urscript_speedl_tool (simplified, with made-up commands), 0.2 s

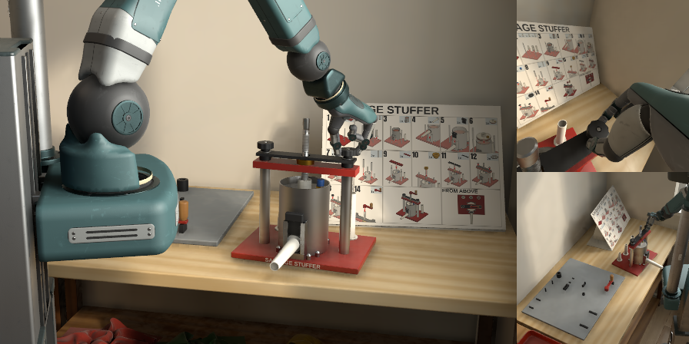R 179 311 1387, -8 93 37, 97 0 22, 14, tips 14 27 124, 16 66 125, 6 45 63. Base. Camera 1391, 0 25 97, 100 -1 0

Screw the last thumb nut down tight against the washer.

speedl(in_tool([0.000, 0.000, 0.000, 0.00, 0.00, 0.00]), a=5)
rq_move(255)
set_thumb([-0.015, -0.115, 0.044])
set_index([-0.018, 0.108, 0.044])
set_middle([0.000, 0.000, 0.000])
set_base([0.000, 0.000, 0.00])
